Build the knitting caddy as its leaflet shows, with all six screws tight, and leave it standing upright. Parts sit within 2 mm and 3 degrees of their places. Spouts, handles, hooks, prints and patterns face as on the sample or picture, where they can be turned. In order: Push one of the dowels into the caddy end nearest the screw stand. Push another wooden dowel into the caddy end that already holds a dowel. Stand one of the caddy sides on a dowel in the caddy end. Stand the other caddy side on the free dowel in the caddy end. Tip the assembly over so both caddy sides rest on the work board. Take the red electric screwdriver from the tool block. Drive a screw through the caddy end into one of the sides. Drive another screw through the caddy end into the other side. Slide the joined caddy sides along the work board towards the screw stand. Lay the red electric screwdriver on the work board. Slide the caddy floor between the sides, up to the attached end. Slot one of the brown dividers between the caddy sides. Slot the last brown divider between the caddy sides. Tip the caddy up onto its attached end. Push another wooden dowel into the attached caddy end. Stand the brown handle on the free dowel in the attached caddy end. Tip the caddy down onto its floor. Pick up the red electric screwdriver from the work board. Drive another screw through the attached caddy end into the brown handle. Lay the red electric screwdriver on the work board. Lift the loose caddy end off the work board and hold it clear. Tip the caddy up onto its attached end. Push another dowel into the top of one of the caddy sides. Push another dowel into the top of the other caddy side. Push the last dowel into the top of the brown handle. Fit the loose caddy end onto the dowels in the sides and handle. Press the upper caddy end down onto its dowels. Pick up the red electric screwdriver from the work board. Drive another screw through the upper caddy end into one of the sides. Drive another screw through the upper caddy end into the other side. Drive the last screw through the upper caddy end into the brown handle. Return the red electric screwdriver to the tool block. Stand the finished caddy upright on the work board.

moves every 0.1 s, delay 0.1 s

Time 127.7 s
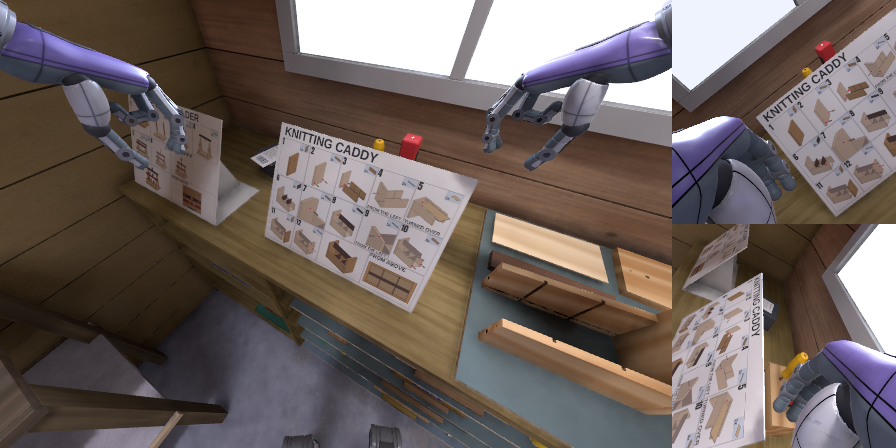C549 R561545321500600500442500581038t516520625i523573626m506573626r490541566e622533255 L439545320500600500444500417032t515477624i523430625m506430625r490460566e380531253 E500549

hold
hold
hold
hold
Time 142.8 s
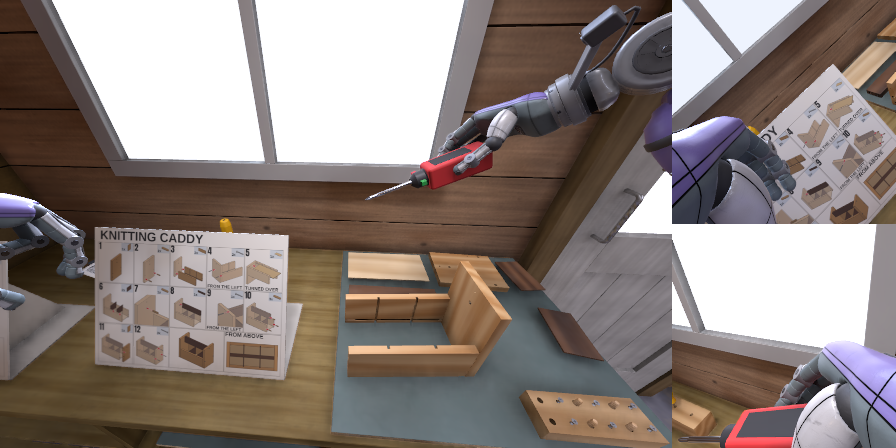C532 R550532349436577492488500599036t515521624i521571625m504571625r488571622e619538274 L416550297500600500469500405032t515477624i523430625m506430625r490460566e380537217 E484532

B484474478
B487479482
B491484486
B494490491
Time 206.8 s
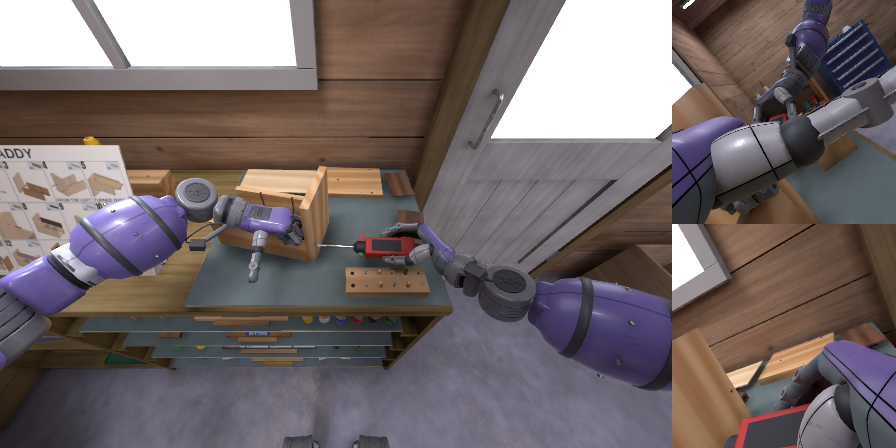C549 R529606324413546519516488598035t504520623i521568625m505572625r488576622e619563245 L478610326543590501410543504010t623481541i520458564m506454560r490449574e398570268 E500549

R507500499 L496500501
R511500498 L496493501
R516500496 L497486501
R519500495 L497481501
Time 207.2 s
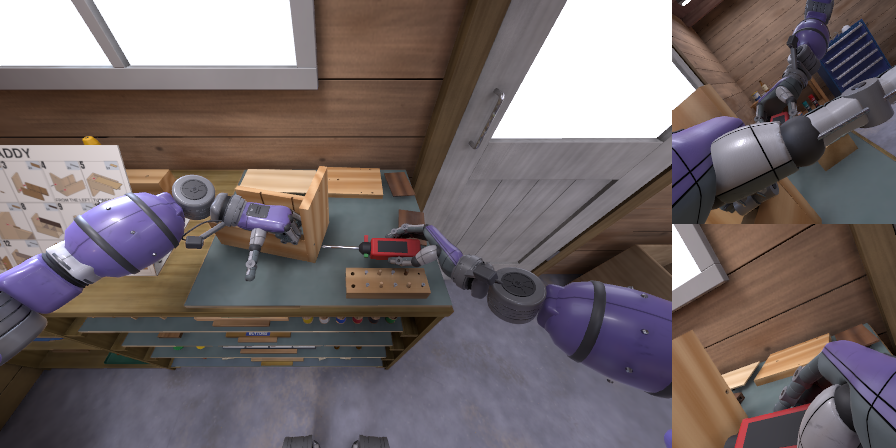C549 R533606323413546519516488598035t504520623i521568625m505572625r488576622e620561241 L477608326543591500410542503009t623481541i520458564m506455560r489448575e397569267 E500549

R517500496 L497484500
R512500498 L498490500
R507500499 L499495500
hold
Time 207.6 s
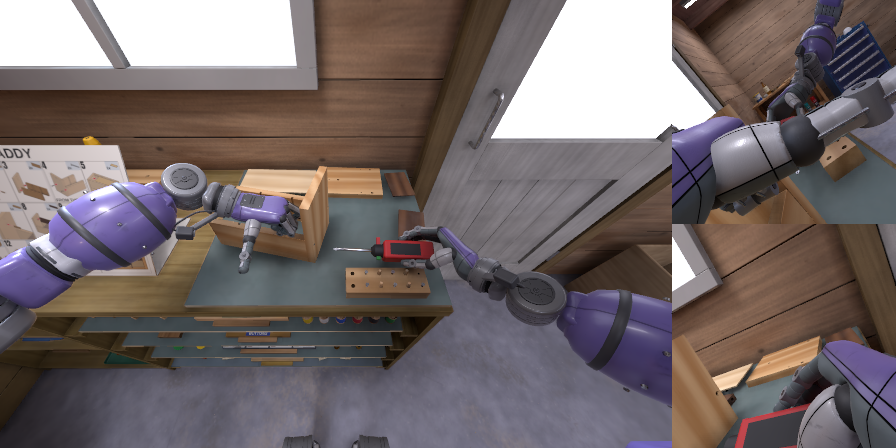C549 R539606322413546519516488598035t503520623i521568625m505572625r488576622e621561235 L476603326543590500410543503009t623481541i520458564m506455560r489448575e396567268 E500549

L500499500
Rt508537488i499482494
hold
hold
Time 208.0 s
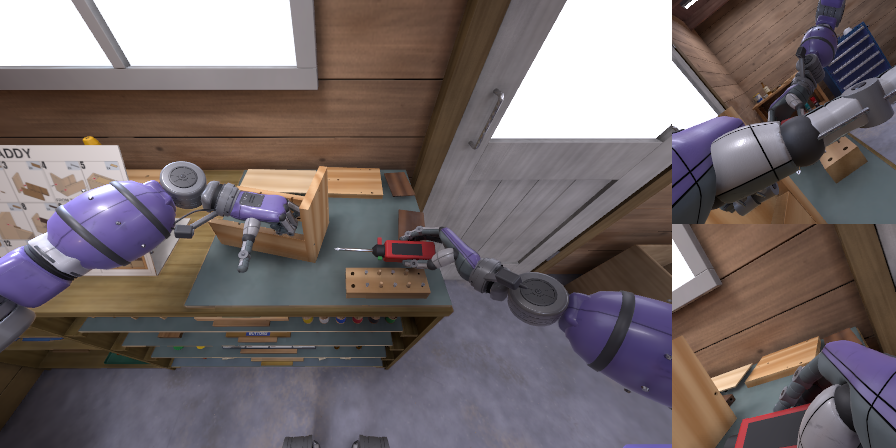C549 R539606322413546519516488598035t504520623i521568625m505572625r488576622e621561235 L476602326543590500410543503009t623481541i520458564m506455560r489448575e396567268 E500549

hold
R499499499
hold
hold
hold
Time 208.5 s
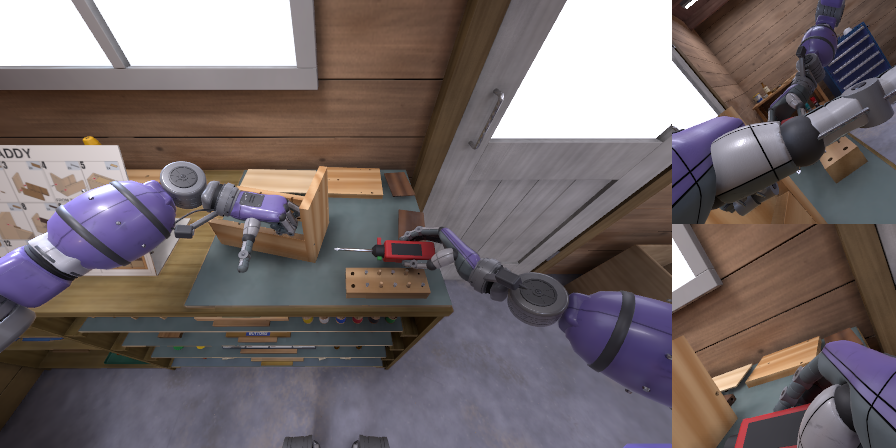C549 R539606321413546519516488598035t504520623i521568625m505572625r488576622e621561236 L476602326543590500410543503009t623481541i520458564m506455560r489448575e396567268 E500549

R500493499 L494488501
R500486499501499499500 L490478502e493487500
R499479499503497498500 L492483502
R498478499505494496500
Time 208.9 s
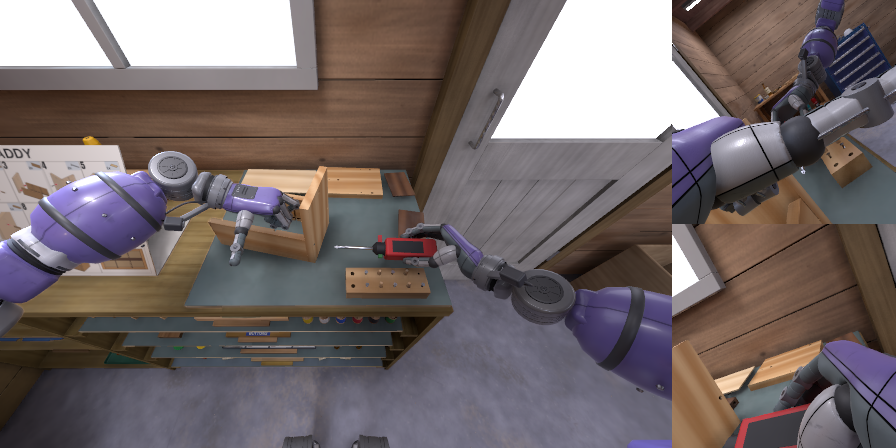C549 R539601321414547519514486598035t504520623i521568625m505572625r488576622e623557237 L473596327543590501410543503009t623481541i520458564m506455560r489448575e394563268 E500549

R498480499507491493500 L499500500
R498485498509489492500
R498487498511489491500
R498490497511489491500
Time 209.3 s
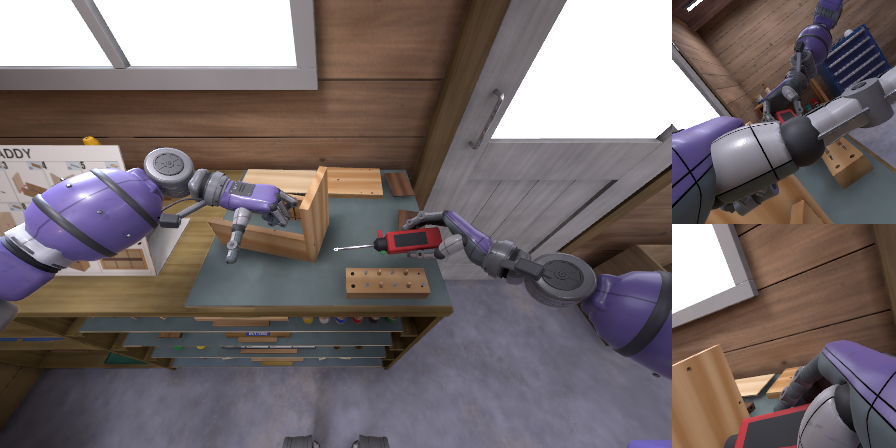C549 R538594320417555513497473596035t504520623i521568625m505572625r488576622e623556235 L473596327543590500410543503009t623481541i520458564m506455560r489448575e394563268 E500549

R497489497511488491500
R498490497510488491500
R498489498510489492500
R497488498511489492500
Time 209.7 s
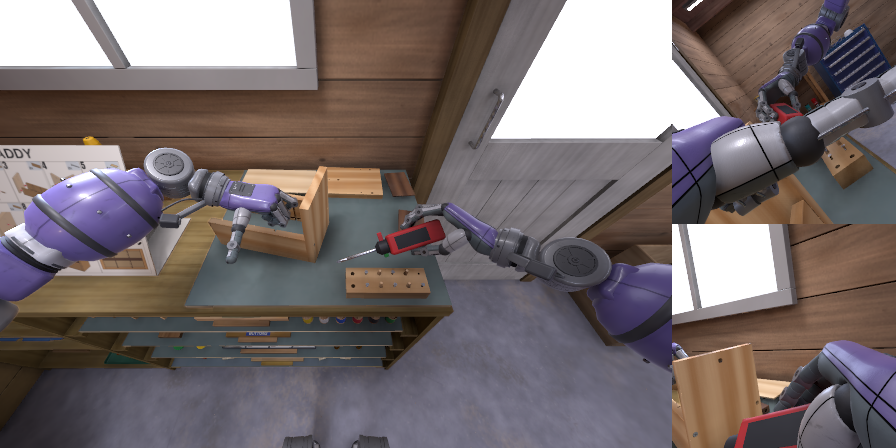C549 R537590319423564508476460589035t504520623i521568625m505572625r488576622e622560234 L473596327543590500410543503009t623481541i520458564m506455560r489448575e394563268 E500549

R497488497511488491500e499501505
R497489497510488491500t509537488
R497489497510488491500
R497489497511489491500
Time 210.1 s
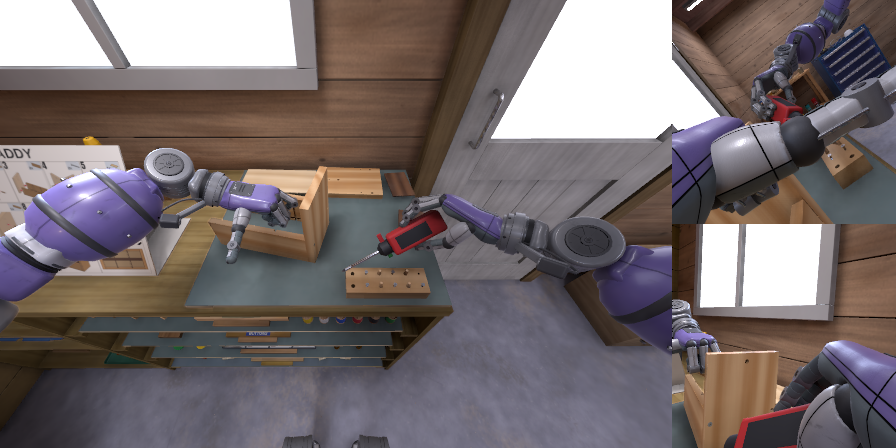C549 R536586317431573506455452575035t505520623i521568625m505572625r488575622e621561236 L473596327543590500410543503009t623481541i520458564m506455560r489448575e394563268 E500549

R498489497511489491500
R497489497510488491500
R497489497510488491500
R497489496511488491500
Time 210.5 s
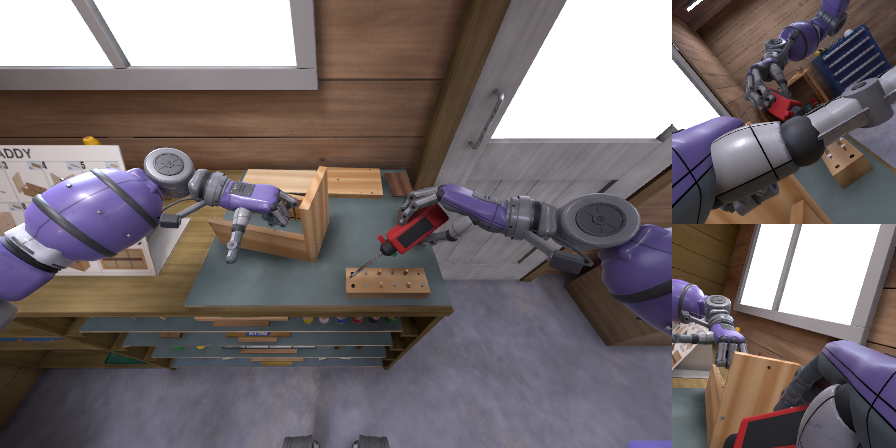C549 R535582316441580507437448558035t505519623i521568625m505572625r488575622e621561239 L473596327543590500410543503009t623481541i520458564m506455560r489448575e394563268 E500549

R497488496511488491500
R497489496510489491500
R497490496510489491500
R498489497510488492500
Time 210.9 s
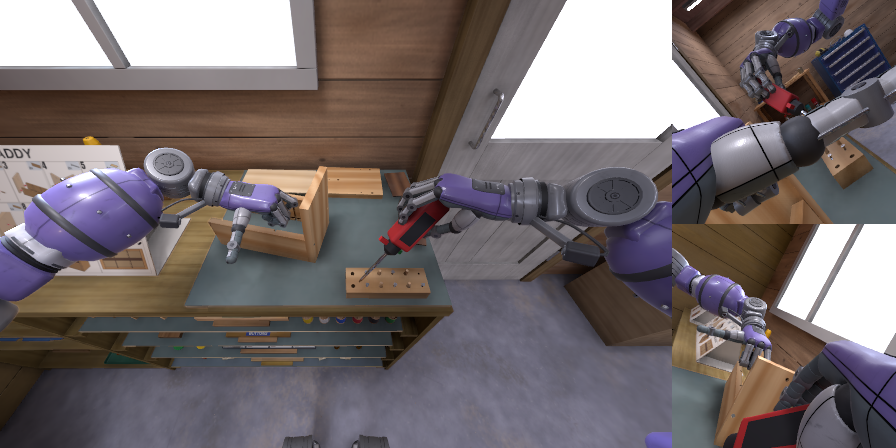C549 R534577315451586511422450537035t505519623i521568625m505572625r488575622e620561243 L473596327543590500410543503009t623481541i520458564m506455560r489448575e394563268 E500549

R498489497511488492500t506538488
R497489496511489491500
R497489496511488491500
R497489496510488491500
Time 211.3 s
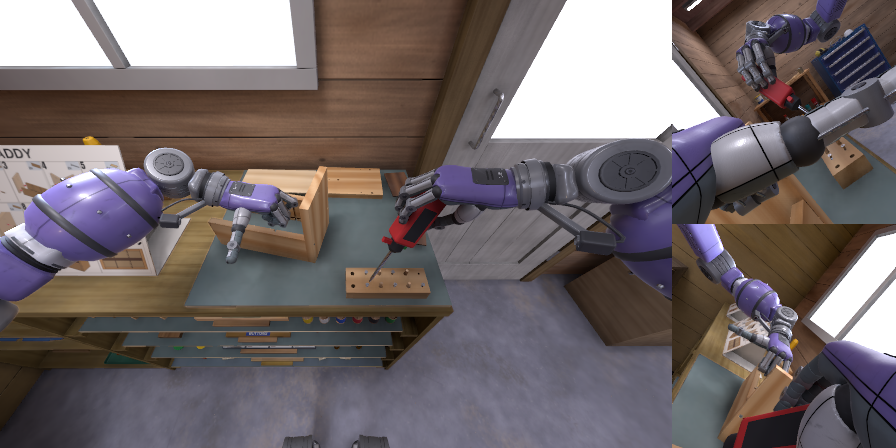C549 R534573313460590518411457514035t505519623i521568625m505572625r488575622e618561249 L473596327543590500410543503009t623481541i520458564m506455560r489448575e394563268 E500549

R497490496510489491500
R497489496511489491500
R497489495511488491500
R497490495510488491500
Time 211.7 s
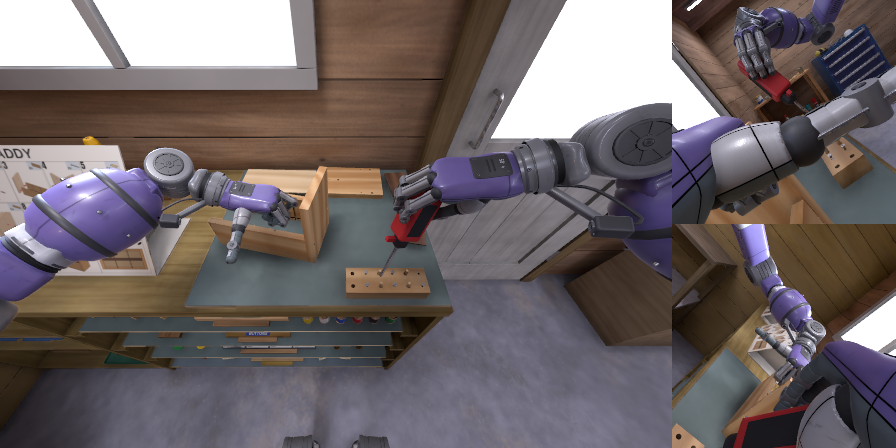C549 R533569312468591526405469492035t505519623i521568625m505572625r488575622e617560255 L473596327543590500410543503009t623481541i520458564m506455560r489448575e394563268 E500549

R498490496510488491500
R498490496511489491500
R497493496510490492500
R498498496508491493500
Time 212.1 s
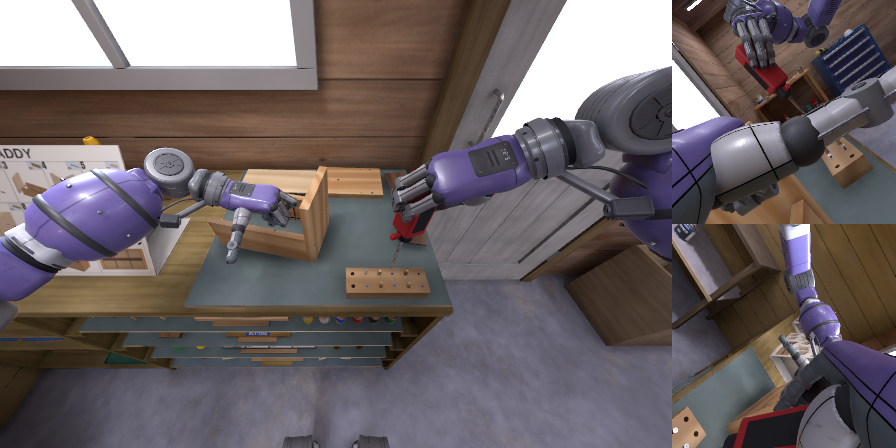C549 R532565311475590535405484473035t505519623i521568625m505572625r488575622e614559260 L473596327543590500410543503009t623481541i520458564m506455560r489448575e394563268 E500549

R499506497505493495500
R499513499503496497500t505538488
R500513500
R500510499
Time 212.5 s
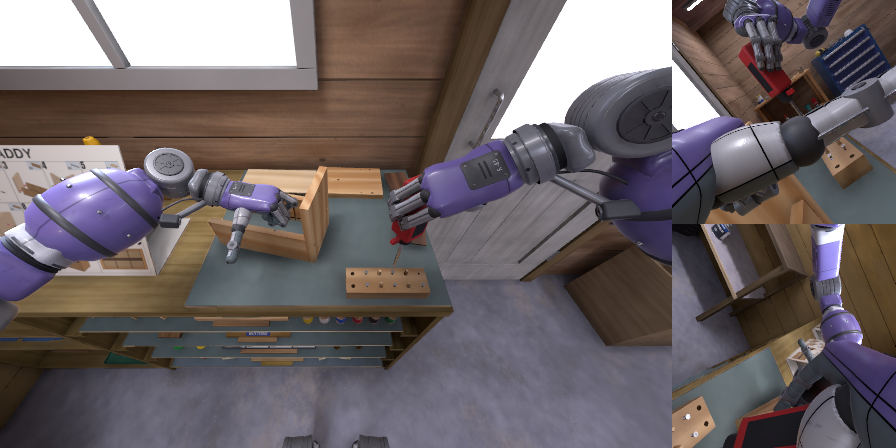C549 R532570310477590538406491466035t504519623i521568625m505572625r488575622e614560260 L473596327543590500410543503009t623481541i520458564m506455560r489448575e394563268 E500549

R500505499
hold
hold
R501503500501500500500
R502506500
